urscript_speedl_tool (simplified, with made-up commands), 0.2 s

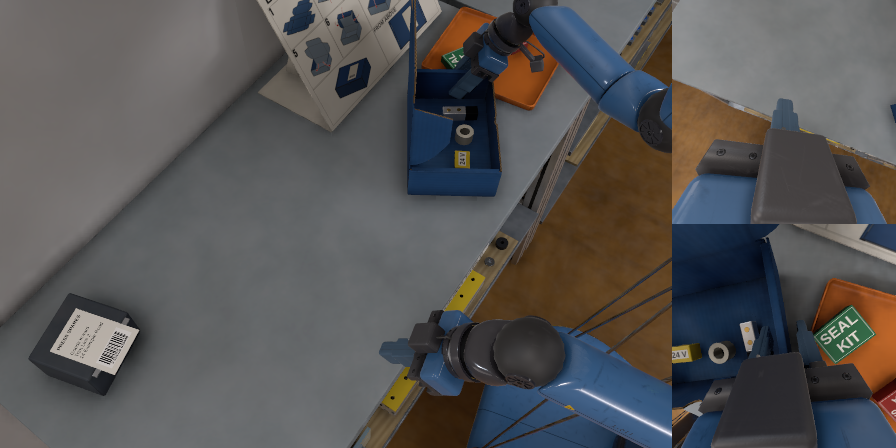R 204 977 939, -50 87 3, 6 0 100, 36. L 44 856 330, -63 72 29, 40 -2 92, 0. Base. Camera 1818, -3 85 53, 100 4 0

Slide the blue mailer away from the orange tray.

right: speedl(in_tool([0.003, -0.004, 0.016, 0.00, 0.00, 0.00]), a=5)
right: rq_move(224)
left: speedl(in_tool([0.000, 0.000, 0.000, 0.00, 0.00, 0.00]), a=5)
left: rq_move(255)
set_base([0.000, 0.000, 0.00])
